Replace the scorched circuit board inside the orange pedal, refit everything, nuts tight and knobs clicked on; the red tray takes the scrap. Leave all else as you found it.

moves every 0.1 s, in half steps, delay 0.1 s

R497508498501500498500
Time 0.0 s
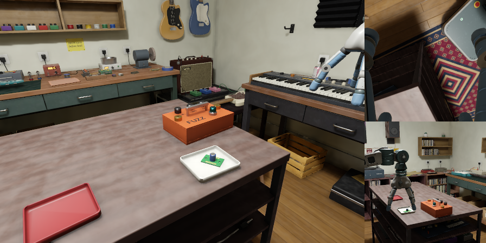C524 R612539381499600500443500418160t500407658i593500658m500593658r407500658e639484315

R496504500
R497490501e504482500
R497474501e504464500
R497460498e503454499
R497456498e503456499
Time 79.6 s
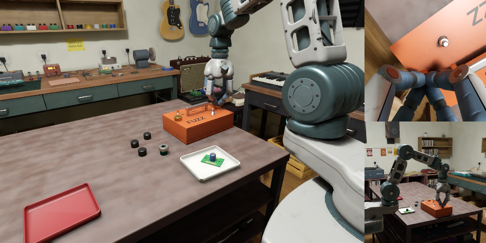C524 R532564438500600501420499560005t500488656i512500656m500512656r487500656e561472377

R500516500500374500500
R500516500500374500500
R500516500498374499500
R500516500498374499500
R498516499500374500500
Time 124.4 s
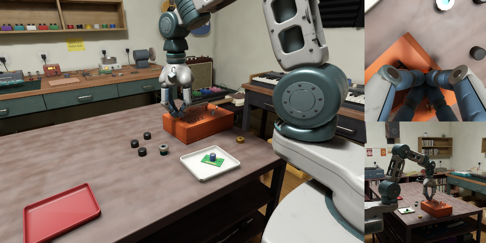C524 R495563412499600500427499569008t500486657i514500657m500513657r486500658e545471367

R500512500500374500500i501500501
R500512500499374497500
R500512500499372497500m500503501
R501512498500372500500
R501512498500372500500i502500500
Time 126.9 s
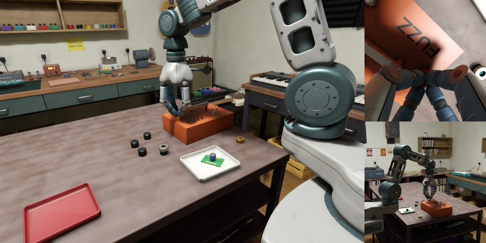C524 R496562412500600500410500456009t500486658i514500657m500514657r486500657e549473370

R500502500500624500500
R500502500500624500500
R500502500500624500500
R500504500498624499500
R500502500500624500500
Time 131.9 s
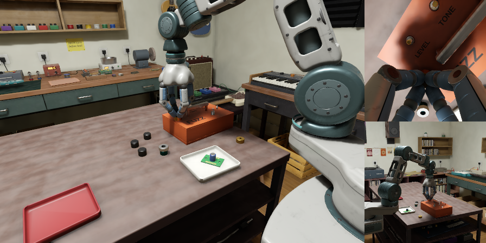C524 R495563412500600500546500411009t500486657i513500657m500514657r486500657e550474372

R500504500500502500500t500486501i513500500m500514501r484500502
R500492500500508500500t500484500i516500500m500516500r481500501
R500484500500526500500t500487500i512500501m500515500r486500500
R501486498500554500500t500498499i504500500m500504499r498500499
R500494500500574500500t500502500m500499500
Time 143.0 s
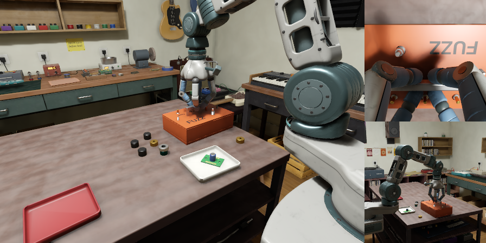C524 R512563427500600500401500517017t500482656i518500657m500518656r482500656e555472374

R493438496500496500500
R459440476500480500500
R419460452500462500500
R391480438498450499500
R384492433500446500500
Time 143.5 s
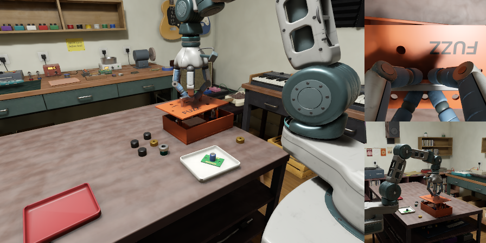C524 R504552422500600500400500503017t500482656i518500657m500518656r482500656e553471371

R385502434500446500500
R385502432500446500500
R385500432500446500500
R385498432499446502500
R385500434499446502500
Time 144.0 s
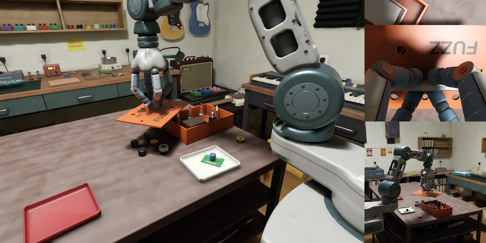C524 R477551406501600500408501460017t500482656i518500656m500518656r482500656e534475367

R385500434499446502500
R384500433502446501500
R388504434502446501500
R400526441499452502500
R420548455499462502500
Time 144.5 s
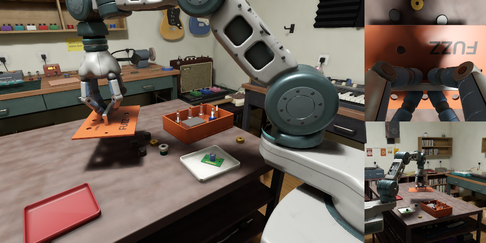C524 R443552387501600500443500418017t500482656i518500656m500518656r482500656e510486361

R454562475501478503500
R485564491
R501562503t500516492i472499483m501474484r526499484
R502560504
R500556500
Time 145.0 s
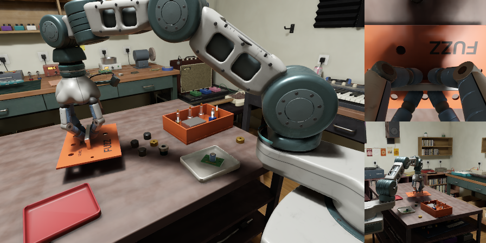C524 R432567381500600500459500409017t500481656i518500657m500518656r482500656e501495359

R503546499
R503528502
hold
hold
hold
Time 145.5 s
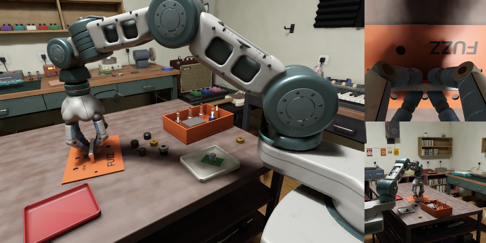C524 R432577381500600500459500409017t500481656i518500657m500518656r482500656e500497360

hold
R500500500t500508496i485499492m500486493r514499493
Rt500501500i501500500m500499500r499500500
Rt500498500i502500500m500502500r498500500
Rt500498500i502500500m500502500r498500500
hold
Rm500501499
R500500500r500500499
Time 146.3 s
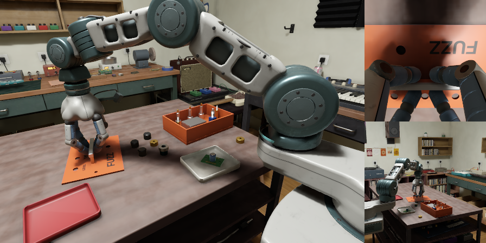C524 R432577381500600500458500409024t500478656i522500657m500521657r479500657e500497360

Rt500500499
R500488500i500500499
R501470498
R503448499
R502432501i501500500m500501500r499500500
R500432500t500499501i502500501m500502501r498500501
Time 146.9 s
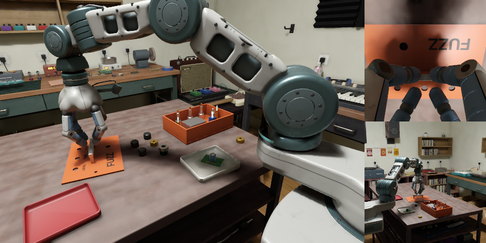C524 R432568381499600500458500409024t500478656i522500656m500522656r479500656e501496360

R500448500t500498502r497500501
R501468498i502500501m500502501
Rt500499501
Rt500499500
hold
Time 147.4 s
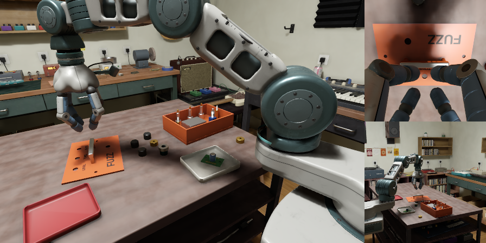C524 R432558381500600500458500409028t500476657i524500657m500524657r476500657e501493358

R500502500
Ri501500501m500501500r499500501
Rt500490504i514500504m500511504r484500505
Rt500468507i545500506m500533507r451500506
R500502500t500446503i574500495m500553503r423500493
Rt500446496i576500482m500557496r421500479
Rt500464493i556500477m500540493r452500481
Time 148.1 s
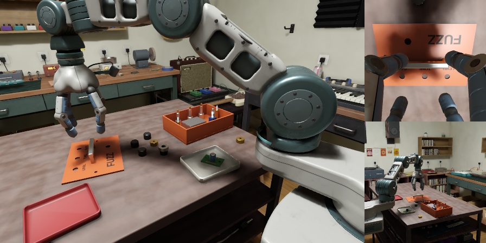C524 R432558381500600500458500409091t500443664i565500664m500553664r432500664e501493359

Ri530500482
Ri515500489r487500490
Ri507500494
R503500502t500505500m500494500r493500494
R515488506500502500500t500512500m500487500
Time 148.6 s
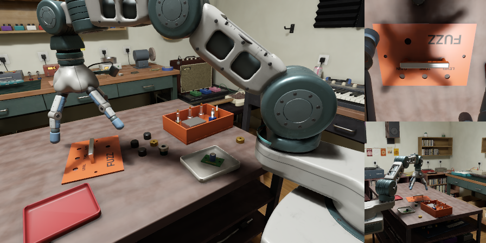C524 R432558381500600500458500409160t500407657i623500639m500593657r379500641e501493358

R532476517500504500500t500512500m500488500
R567480533500508500500t500511500m500489500e558462523
R594494546500512500500t500511500m500489500
R608500553498516499500t500511500m500488500
R609500551498514499500t500511500m500489500
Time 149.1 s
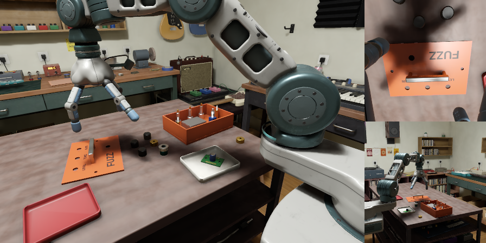C524 R445555387499600500454500411132t500425658i624500638m500576658r376500638e513486362

R608502550499514497500t500511500m500489500
R610502554501514498500t500511500m500488500
R610500554500514500500t500511500m500488500
R608500553500514500500t500512500m500488500
R608502553498514499500t500503499m500496499
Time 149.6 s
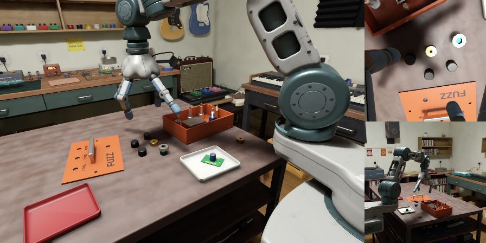C524 R474555401499600500442500418097t500443658i624500638m500558658r376500638e536476367

R608502553499514497500t500513497i498500502m500479496r502500502
R607502552499514497500t500504499i499500500m500494499r500500499
R600502547500514500500t500515497i498500502m500479495r502500502
R580502538500512500500t500497502i501500499m500506502r499500499
R556500526t500495502
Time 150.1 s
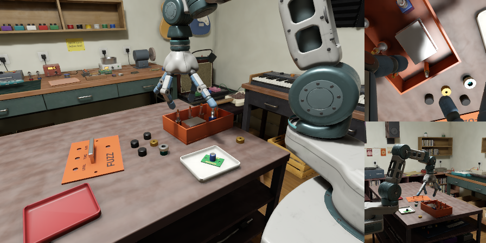C524 R501555414500600500432500426065t500456656i623500639m500541655r377500639e555471369

R529502515499504497500
R509502505t500497500
hold
hold
hold
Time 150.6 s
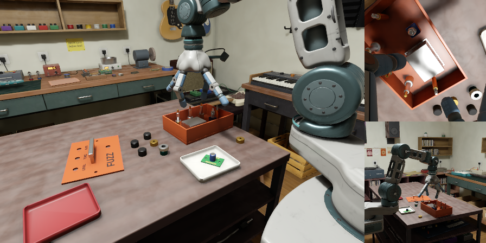C524 R509555417500600500430500429078t500451657i624500638m500549658r376500638e559471370

hold
hold
R500504500
hold
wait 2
R500524500
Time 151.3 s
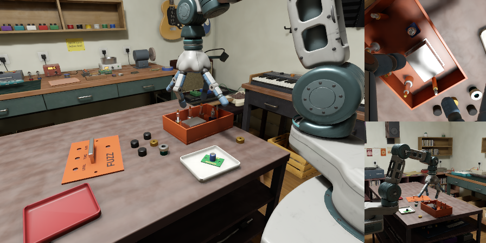C524 R509555417500600500430500429078t500451657i624500638m500549658r376500638e559471370

R500546500
R500558500
R500558500
R500554500
R500548500
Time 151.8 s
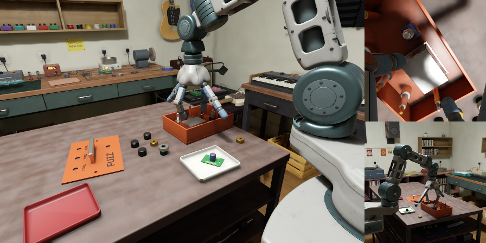C524 R509567418501600500430500429078t500451657i624500638m500549658r376500638e557472372

R500542500
R500536500
R501524498
hold
hold
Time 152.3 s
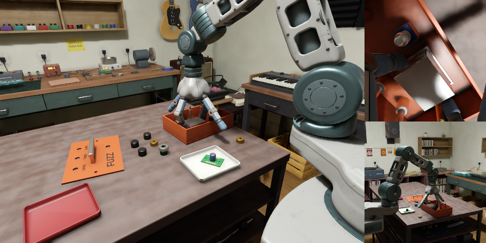C524 R509575418501600500430500429078t500451657i624500638m500549658r376500638e554474375

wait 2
Rt500505500m500495500
hold
Rt500505500m500494500
Rt500501500m500494500
Rt500501500m500498500
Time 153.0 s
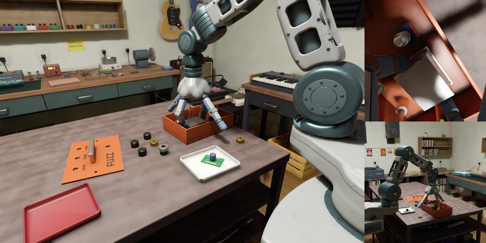C524 R509575417501600500430500429071t500455657i624500638m500545658r376500638e554474375

Rt500509498i499500501m500486496r501500501
Rt500518494i495500504m500473490r505500504
Rt500524492i493500506m500465486r507500506
Rt500522492i493500506r507500506
Rt500523492i493500505r507500505
R500500500502498501500i493500505m500465486r507500505
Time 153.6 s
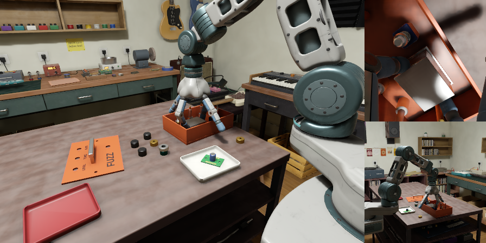C524 R509575418500600500429500429065t500458657i618500644m500542657r382500644e554474375

Ri493500505r507500505
Ri493500505r507500505
Ri493500505r507500505
hold
Ri498500501r503500502
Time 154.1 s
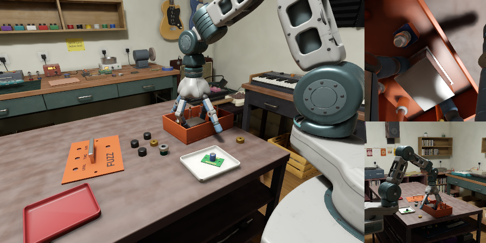C524 R509575418500600500430500429065t500458657i606500652m500542657r391500650e555474375

R500500500i502500499r501500500
hold
Ri500500499r503500502
Ri501500499r507500504
Ri499500500
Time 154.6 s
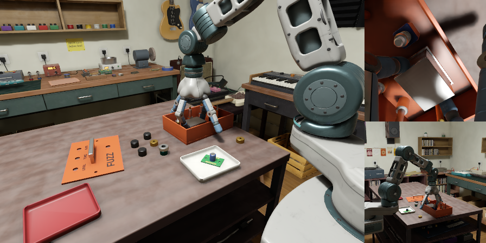C524 R509575418500600500430500429065t500458657i607500652m500542657r391500650e555474375

R500494500t500522493i496500502r505500503
R500468500i495500503r506500503
R499436495i494500503m500465485
R491406476500500500500
R478406450r505500502
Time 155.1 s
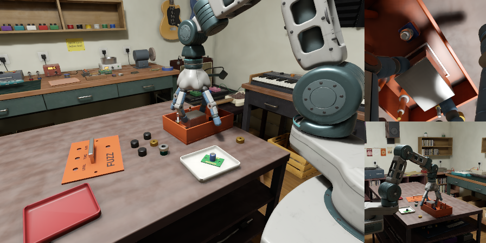C524 R509566417500600500430500429065t500458657i601500654m500542657r397500653e556472373

R460438418i497500501r505500502
R449474391e502490457
R442496378
R443502376
R443504376
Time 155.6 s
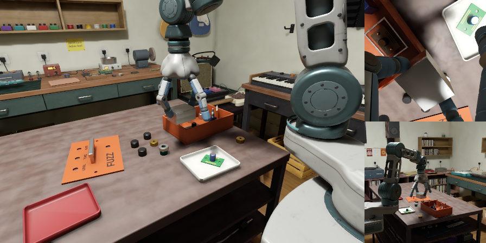C524 R499554395500600501430500429065t500458657i597500656m500542657r402500655e559468361

R442506378
R446524382
R450546392
R464576423
R480596456
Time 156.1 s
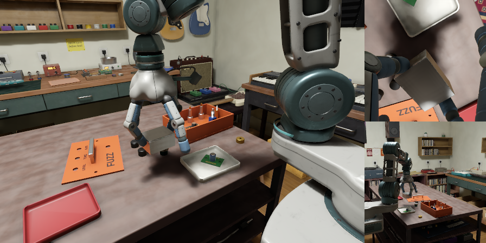C524 R483561362500600501430500429065t500458657i597500656m500542657r402500655e550468353

R492586482
R499562495
R502534501
hold
hold
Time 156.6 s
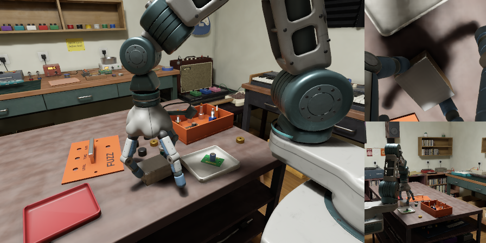C524 R481577358500600500430500429065t500458657i597500656m500542657r402500655e539471352

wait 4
R499502502
hold
hold
hold
Rt500517495m500473490
Rt500506499m500490498
Rt500499500m500501500
Rt500497500m500503500
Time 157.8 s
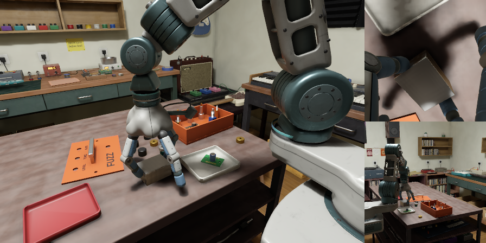C524 R481577358500600500430500429066t500457657i597500656m500543658r402500655e540471352

Rt500496500m500504500
hold
Ri508500496m500503500r492500496
Rt500499500i517500490r486500492
Ri518500489r481500488
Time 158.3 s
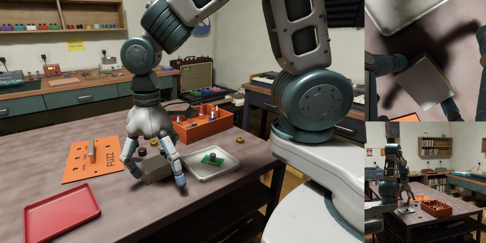C524 R481577358500600500430500429075t500453657i599500655m500547658r401500655e540471352

Rt500499501i517500488r484500489
R500496500i512500491r488500491
R500480500t500499500r492500494
R500460500i504500497r496500497
R503440499r497500498
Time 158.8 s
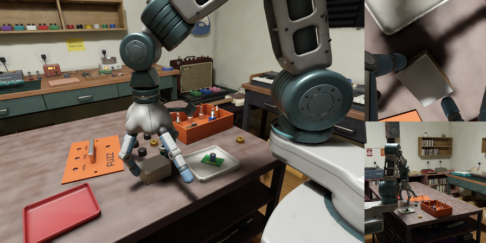C524 R481574358500600500430500429078t500452658i623500639m500548658r378500640e541470352

R503428499i501500499
R500436500
R500456500
R500480500
R500494500
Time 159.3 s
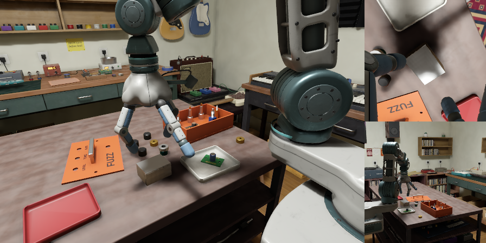C524 R481559358500600500430500429078t500451657i624500638m500548658r376500638e548468351

hold
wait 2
Rt500498501i499500501m500503501r501500501
Rt500487503i492500507m500514503r508500507
Rt500473504i481500514m500529503r519500514
Rt500465500i474500516m500534500r526500516
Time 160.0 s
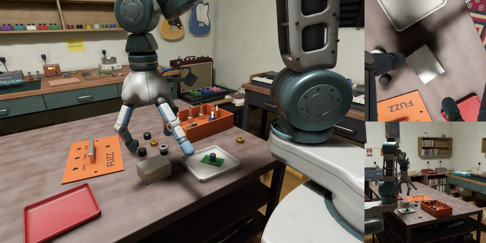C524 R481558358500600500430500429086t500447659i622500640m500553659r378500640e548468351

Rt500470497i477500513m500532497r523500513
Rt500482496
Ri494500503
hold
Ri499500500r501500500
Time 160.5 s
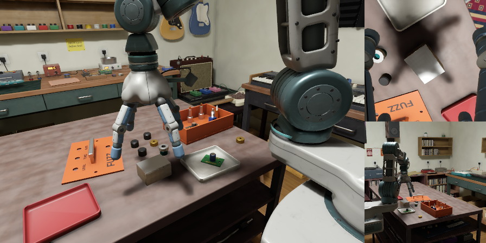C524 R481559358500600500430500429160t500407658i594500657m500593658r406500657e548468351

R499496502t500512500i488500500m500488500r512500500
R501486503i488500500r512500500
R508482514500496500500t500511499i489500499m500490499r511500499
R516486532500490500500t500511500i490500499m500491499r510500499
R522494550500486500500t500512500i489500500m500490500r511500500
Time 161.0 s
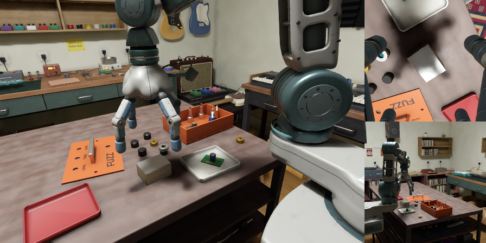C524 R482556360500600500431500427142t500420657i581500658m500581658r419500658e549468351

R527500560500484500500t500512500i488500500m500489500r512500500
R531502562500482500500t500512500i488500500m500489500r512500500
R531502565500480500500t500512500i489500500m500489500r512500500
R530502564500480500500t500512500i488500500m500489500r512500500
R530502564500482500500t500512500i488500500m500489500r512500500
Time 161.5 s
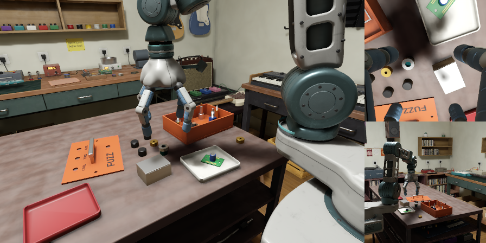C524 R490555376500600500444499417106t500440658i564500658m500565658r437500658e555468355

R531502562502482501500t500512500i488500500m500489500r512500500
R530502564502482501500t500512500i488500500m500488500r512500500
R530502564501482498500t500512500i488500500m500488500r512500500
R530502564501482498500t500512500i488500500m500488500r512500500
R530502564500480500500t500512500i487500500m500487500r512500500
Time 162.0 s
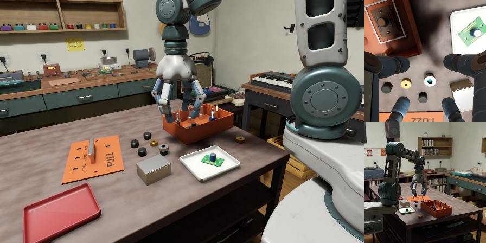C524 R497555393500600500459500409069t500459658i546500658m500548658r455500658e558468360

R531502565502480501500t500512500i487500500m500487500r513500500
R530502564502482501500t500512500i487500500m500487500r513500500
R529502561500482500500t500506500i487500500m500487500r513500500
R528502558500484500500t500504500i494500500m500488500r506500500
R523502551500486500500t500502500i494500500m500493500r506500500
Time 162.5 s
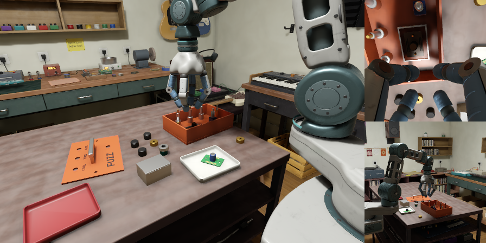C524 R505555409500600499476499403034t500475658i527500658m500529658r473500658e560470366

R518502541502488501500t500503499i496500498m500497498r504500498
R511502528502492501500t500507497i490500496m500492496r510500496
R509502517502496501500t500501500i499500500m500499500r501500500
R503502506501498498500t500498501m500500501
hold
